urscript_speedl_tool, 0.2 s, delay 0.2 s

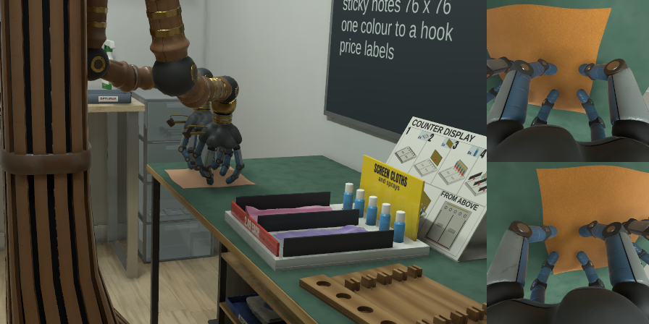R -62 521 2053, -6 98 16, 42 -12 90, 65, tips 0 -42 179, 42 0 179, 0 42 179, -42 0 179. L -113 521 2189, 6 99 -16, -91 12 41, 64, tips 0 42 179, 42 0 179, 0 -42 179, -42 0 179. Base. Camera 548, 1 23 97, 100 -4 0

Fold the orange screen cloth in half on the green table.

speedl(in_tool([-0.001, -0.003, 0.008, 0.00, 0.00, 0.00]), a=5) # right
rq_move(170) # right
set_thumb([0.000, 0.000, 0.000]) # right
set_index([0.000, 0.000, 0.000]) # right
set_middle([0.000, 0.000, 0.000]) # right
set_ring([0.000, 0.000, 0.000]) # right
speedl(in_tool([-0.001, 0.001, 0.005, 0.00, 0.00, 0.00]), a=5) # left
rq_move(171) # left
set_thumb([0.000, 0.000, 0.000]) # left
set_index([0.000, 0.000, 0.000]) # left
set_middle([0.000, 0.000, 0.000]) # left
set_ring([0.000, 0.000, 0.000]) # left
set_base([0.000, 0.000, 0.00])
